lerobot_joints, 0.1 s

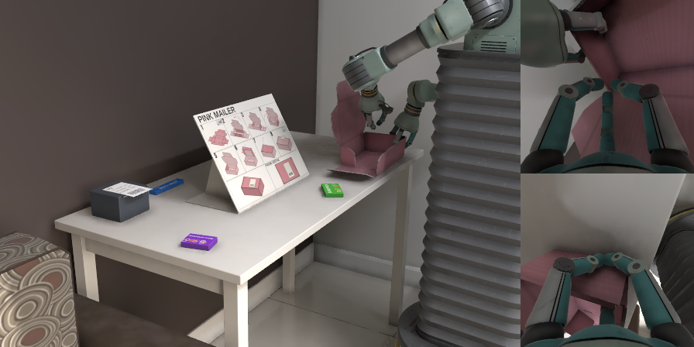R joints 14 28 -40 106 49 -99 -83, 433 -182 783, 31 4 -95, -87 41 -27, 5, tips 0 -12 143, 5 -2 145, -12 7 143. L joints 58 13 -84 84 80 -61 8, 493 -110 887, 11 -53 -84, -19 82 -54, 13, tips 0 15 146, 13 -7 147, -12 -7 146. Torso joints 494. Base. Camera -510 1855 1373, 59 -75 -30, -79 -61 0
{"right_j1.pos": 13.5, "right_j2.pos": 27.5, "right_j3.pos": -40.1, "right_j4.pos": 105.6, "right_j5.pos": 49.1, "right_j6.pos": -98.8, "right_j7.pos": -82.8, "right_grip.pos": 3, "right_thumb_x.pos": 0.0, "right_thumb_y.pos": -11.8, "right_thumb_z.pos": 143.3, "right_index_x.pos": 5.0, "right_index_y.pos": -2.2, "right_index_z.pos": 145.0, "right_middle_x.pos": -12.3, "right_middle_y.pos": 7.0, "right_middle_z.pos": 143.3, "left_j1.pos": 57.6, "left_j2.pos": 12.6, "left_j3.pos": -84.0, "left_j4.pos": 83.6, "left_j5.pos": 80.4, "left_j6.pos": -61.3, "left_j7.pos": 8.0, "left_grip.pos": 9, "left_thumb_x.pos": 0.0, "left_thumb_y.pos": 14.6, "left_thumb_z.pos": 146.3, "left_index_x.pos": 12.6, "left_index_y.pos": -6.8, "left_index_z.pos": 146.8, "left_middle_x.pos": -12.5, "left_middle_y.pos": -6.5, "left_middle_z.pos": 146.3, "t1.pos": 493.5, "forward.pos": 0.0, "left.pos": 0.0, "turn_left.pos": 0.0}

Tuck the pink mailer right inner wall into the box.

{"right_j1.pos": 13.5, "right_j2.pos": 27.6, "right_j3.pos": -40.1, "right_j4.pos": 105.6, "right_j5.pos": 49.1, "right_j6.pos": -98.6, "right_j7.pos": -82.9, "right_grip.pos": 1, "right_thumb_x.pos": 0.0, "right_thumb_y.pos": -1.2, "right_thumb_z.pos": 137.6, "right_index_x.pos": -17.2, "right_index_y.pos": -6.3, "right_index_z.pos": 131.4, "right_middle_x.pos": 5.1, "right_middle_y.pos": -4.0, "right_middle_z.pos": 131.9, "left_j1.pos": 54.8, "left_j2.pos": 7.3, "left_j3.pos": -81.5, "left_j4.pos": 76.7, "left_j5.pos": 78.8, "left_j6.pos": -53.8, "left_j7.pos": -0.6, "left_grip.pos": 9, "left_thumb_x.pos": 0.0, "left_thumb_y.pos": 15.1, "left_thumb_z.pos": 146.2, "left_index_x.pos": 12.7, "left_index_y.pos": -7.1, "left_index_z.pos": 146.8, "left_middle_x.pos": -12.7, "left_middle_y.pos": -6.8, "left_middle_z.pos": 146.3, "t1.pos": 493.6, "forward.pos": 0.0, "left.pos": 0.0, "turn_left.pos": 0.0}
